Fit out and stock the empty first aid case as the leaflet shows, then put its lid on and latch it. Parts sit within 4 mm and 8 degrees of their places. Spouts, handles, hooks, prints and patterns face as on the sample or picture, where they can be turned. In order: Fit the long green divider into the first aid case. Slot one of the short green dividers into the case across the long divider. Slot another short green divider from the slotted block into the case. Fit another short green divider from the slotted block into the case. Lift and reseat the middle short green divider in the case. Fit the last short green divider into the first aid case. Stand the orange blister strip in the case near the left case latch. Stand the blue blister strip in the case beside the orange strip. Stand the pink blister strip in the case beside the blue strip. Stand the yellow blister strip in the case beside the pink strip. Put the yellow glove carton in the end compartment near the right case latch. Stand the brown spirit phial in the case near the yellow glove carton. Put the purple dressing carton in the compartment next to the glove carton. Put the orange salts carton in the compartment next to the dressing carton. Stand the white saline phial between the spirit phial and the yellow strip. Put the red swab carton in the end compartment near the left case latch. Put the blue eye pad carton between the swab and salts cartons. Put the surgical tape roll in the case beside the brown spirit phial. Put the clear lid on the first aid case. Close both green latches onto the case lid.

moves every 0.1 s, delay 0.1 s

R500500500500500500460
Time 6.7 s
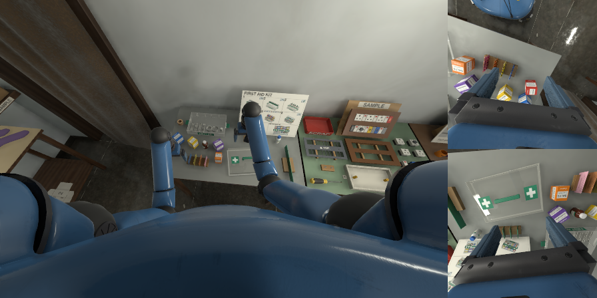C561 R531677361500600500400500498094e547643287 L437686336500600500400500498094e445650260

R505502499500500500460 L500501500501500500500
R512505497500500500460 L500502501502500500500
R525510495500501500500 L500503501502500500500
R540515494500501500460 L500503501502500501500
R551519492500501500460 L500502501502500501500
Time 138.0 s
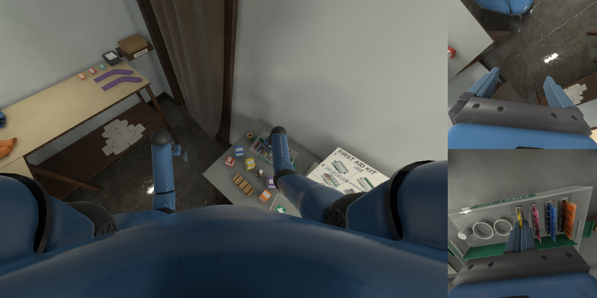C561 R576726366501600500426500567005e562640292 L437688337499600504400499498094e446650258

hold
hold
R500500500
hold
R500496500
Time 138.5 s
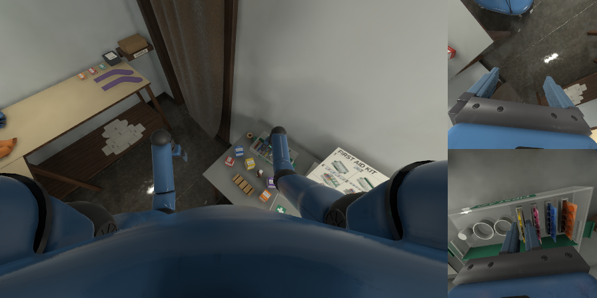C561 R576726366501600500426500567016e562640292 L437688336499600504400499498094e445650258

R500491500
R500483500
R499474499500501500500
R493469496500504500540
R485470490500507500540
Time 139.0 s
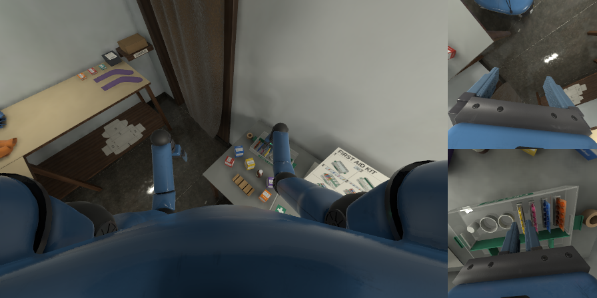C561 R576717365501600500427500568016e561642289 L437688336499600504400499498094e445650258

R474476483500513500540
R463484475499519500540
R455490470499522501539
R452494469500523501500
R456498471500522500500
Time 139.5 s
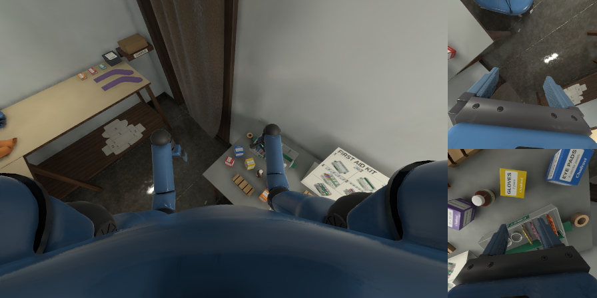C561 R557707353500600500452500588069e556647275 L437688336499600504400499498094e446650258

R465502476500518500500
R476505484500513501500
R487506492500507501500
R494505497
hold
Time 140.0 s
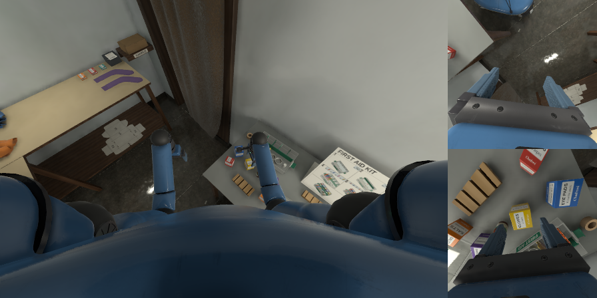C561 R543708344500600500475500597072e553650265 L437688337499600504400499498094e446650258

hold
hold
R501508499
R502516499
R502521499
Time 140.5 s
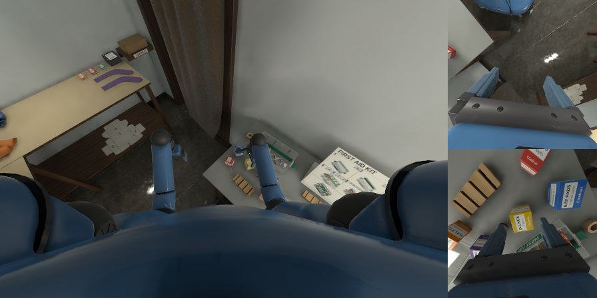C561 R543711344500600500475500597072e553650265 L437688337499600504400499498094e446650258

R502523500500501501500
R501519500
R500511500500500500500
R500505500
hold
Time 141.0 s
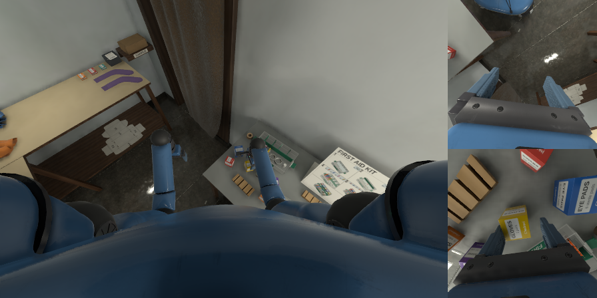C561 R543721344499600500476500597072e553649265 L437688336499600504400499498094e445650258

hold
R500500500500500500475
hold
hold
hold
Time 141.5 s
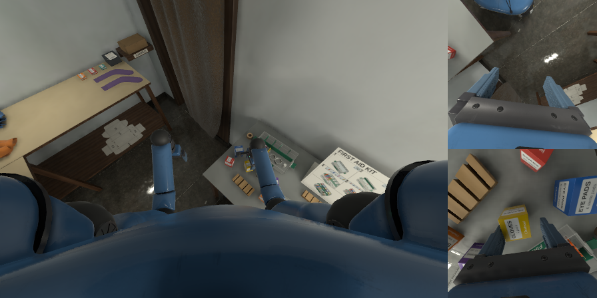C561 R544721344500600499476500597061e553649266 L437688337499600504400499498094e445650258

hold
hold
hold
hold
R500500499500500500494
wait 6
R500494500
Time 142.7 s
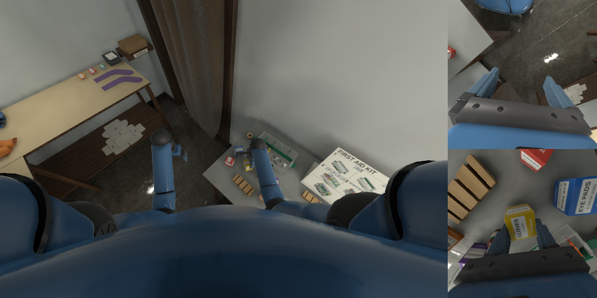C561 R544721344500600500476500597051e553649265 L437688336499600504400499498094e445650258

R500486500
R500476500
R500468500
R503463501500497500500
R507463502500494500500
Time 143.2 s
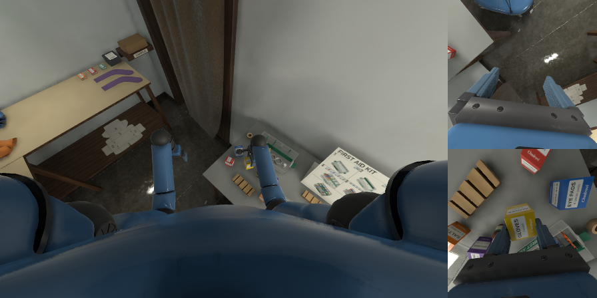C561 R544711344500600500476500597051e553650264 L437688336499600504400499498094e445650258

R517470504500486500500
R527480506499477500500
R538490508499468500500
R545497510500462499500
R548500511501459499500
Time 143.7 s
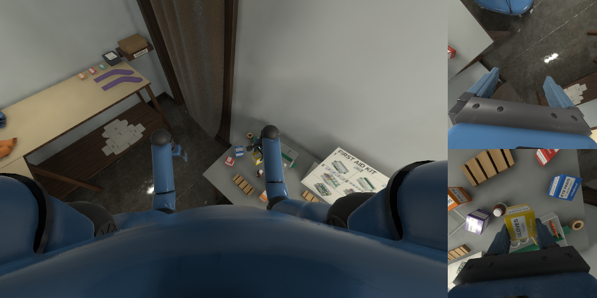C561 R556697346499600499443500582051e555649268 L437688337499600504400499498094e446650258

R548500511501458500500
R548500511500458500500
R549500510500458499500
R549500510500458499500
R548500511500458499500
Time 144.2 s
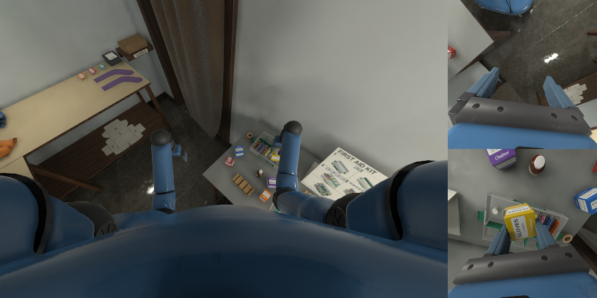C561 R582697352499600499401499517051e561647276 L437688337499600504400499498094e445650258

R548499511501458499500
R547500510501459500500
R542504509500463500500
R535509508500469499500
R524515505500478499500
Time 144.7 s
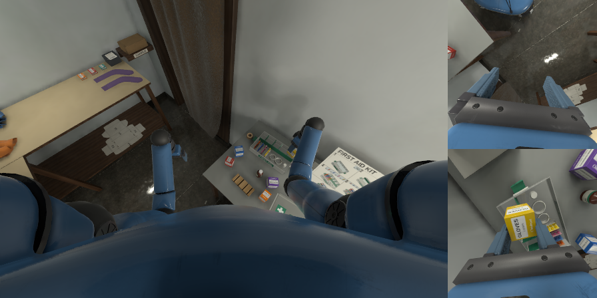C561 R608698358499600499417499444051e573641287 L437688336499600504400499498094e445650258

R513519503500487499500
R505517501501494499500
R501511500
R499505499500500500500
hold
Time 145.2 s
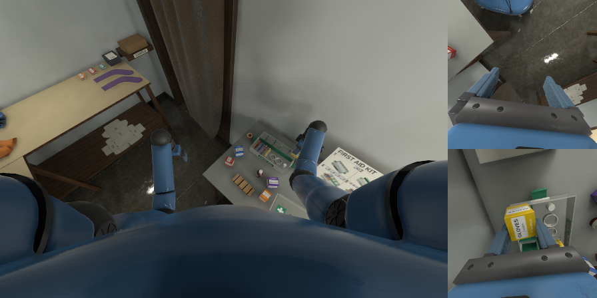C561 R616707359500600500433500426051e577639290 L437688336499600504400499498094e445650258

R500500500
hold
R500500501
R498500502498500503500
R497500503495500505500
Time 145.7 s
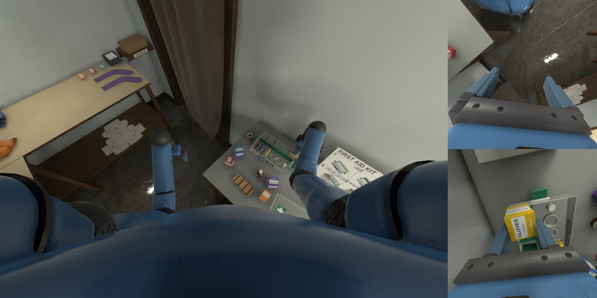C561 R615707359499600498433498426051e577638291 L437688337499600504400499498094e445650258

R497500503494500506500
R496500504495500506500
R498499502497500504500
hold
hold
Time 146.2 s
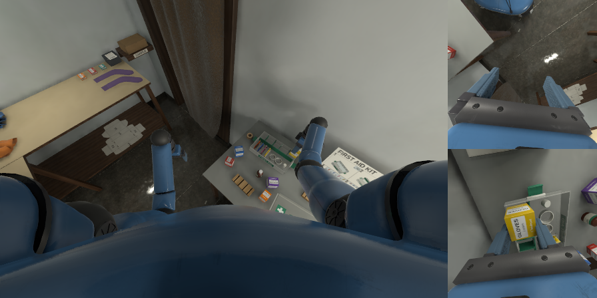C561 R614708361490599491433487427051e581633298 L437688336499600504400499498094e445650257

hold
hold
R499502500
R499504500
R499506500
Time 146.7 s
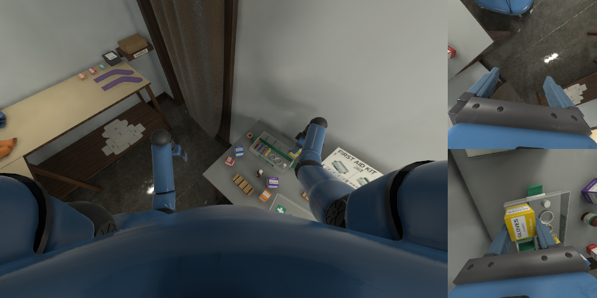C561 R614708361490599491433487427051e581633298 L437688337499600504400499498094e445650258

R499507500
R500510500501499499500
R500512500
R500513500500500500500
R500514500
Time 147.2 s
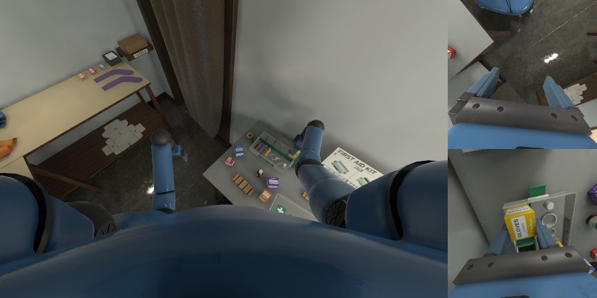C561 R614714361491599491434488426051e581632299 L437688337499600504400499498094e445650258

R500514500
R500512500
R500508500
R500504499
R500501500
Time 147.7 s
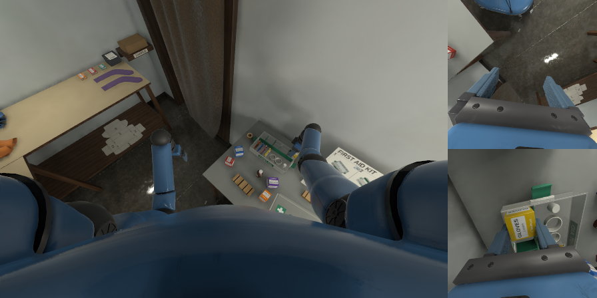C561 R614720361491599491434487426051e583629302 L437688336499600504400499498094e445650258

hold
hold
R500499500500500500511
hold
hold
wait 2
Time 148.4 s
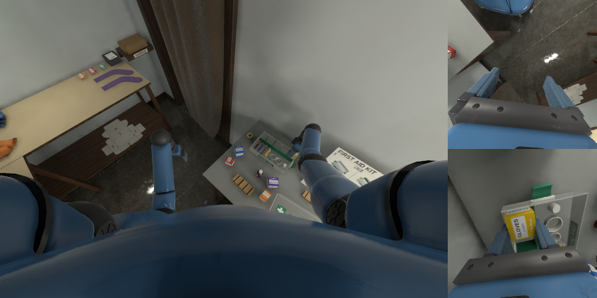C561 R614720361491599491434488426053e584628302 L437688336499600504400499498094e445650258

R500500500
R500499500
R500494500
R500488500
R500478500500501500500
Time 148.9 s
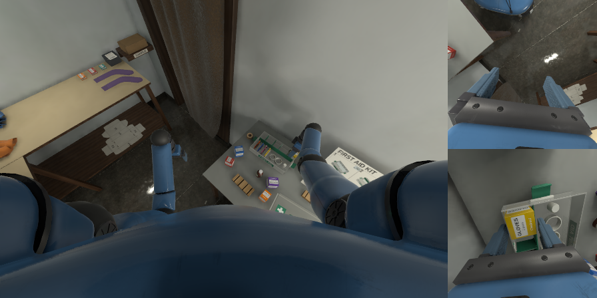C561 R614719361491599491434488426062e583629302 L437688336499600504400499498094e445650258

R498471498500502500478
R494470496500508499500
R490475494499516498500
R484484491498525498500
R480493488498533497500
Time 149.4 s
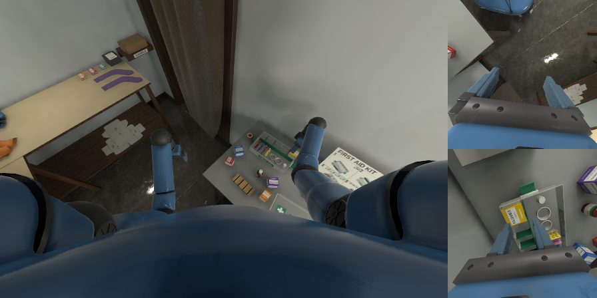C561 R611704359492599493421489440040e578636295 L437688337499600504400499498094e445650258

R477498486498538496500
R475500485498540496500
R475501485498541497500
R475501486498541497500
R475501485498541497500
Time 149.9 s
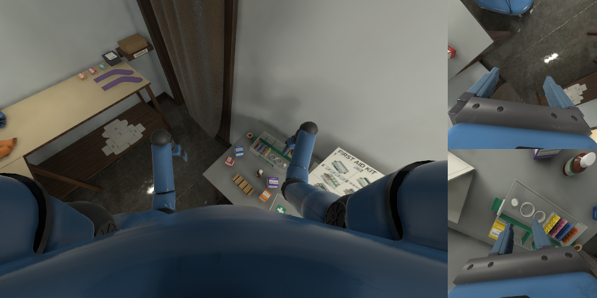C561 R596704351494600494402495518040e567645281 L437688337499600504400499498094e445650258

R475501485499541497500
R475500486499541497500
R475500485499541498500
R475501485499541498500
R475501485499541498500
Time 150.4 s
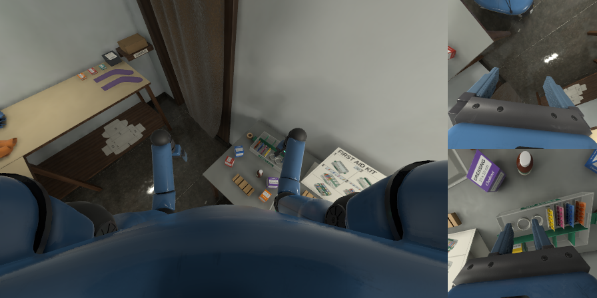C561 R583704343496600496437500577040e561648271 L437688336499600504400499498094e445650258

R476501486500542498500
R476501486500542498500
R475500485500541498500
R475500485500541498500
R476501486501541499500
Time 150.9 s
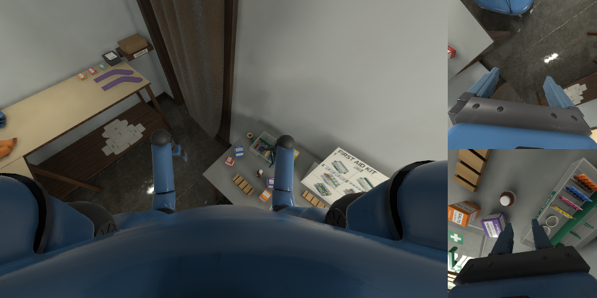C561 R569704335499600498511502599040e556650259 L437688336499600504400499498094e445650258

R477503487501539499500
R480505489500533499500
R485507491500525500500
R491508495501515500500
R496507497501507500500
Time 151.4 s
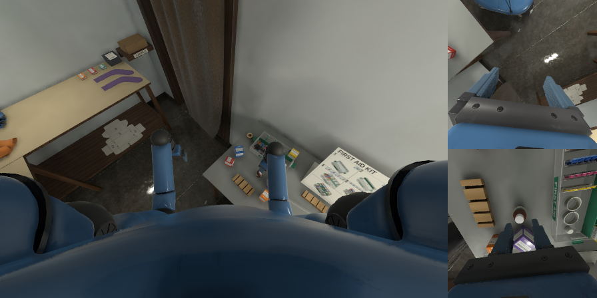C561 R558707329500600500567500574040e554651249 L437688337499600504400499498094e446650258

R499504499500503500500
hold
hold
hold
R500506499
R499513498
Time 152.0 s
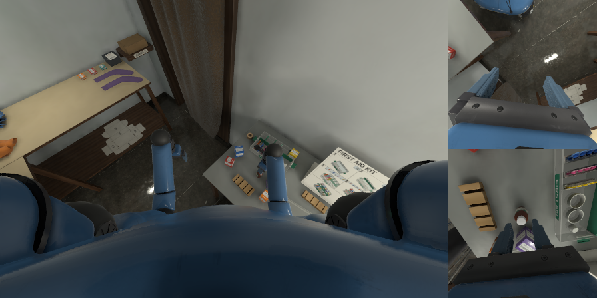C561 R558709329500600500569500572040e554651249 L437688336499600504400499498094e445650258

R499519497
R500521498500499501500
R500516499
R500510500
hold
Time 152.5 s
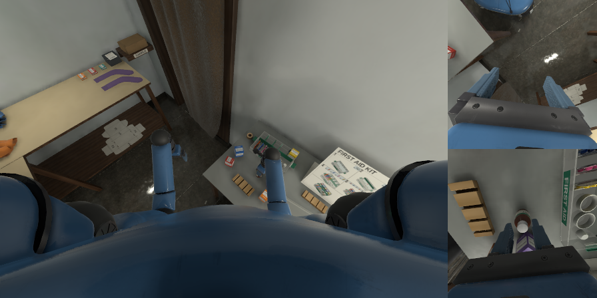C561 R558718328499600500568501573040e554651249 L437688336499600504400499498094e445650258

R500501500
R500500500500500500477
hold
hold
hold
hold
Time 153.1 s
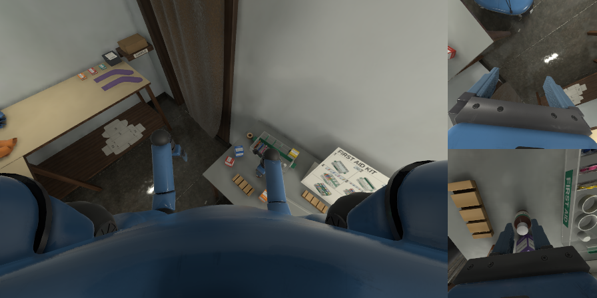C561 R558719328499600500568501573023e554651249 L437688336499600504400499498094e445650258

hold
hold
R500499500500500500495
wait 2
R500500500
R500499500
R500494500
R500487500
R500476500
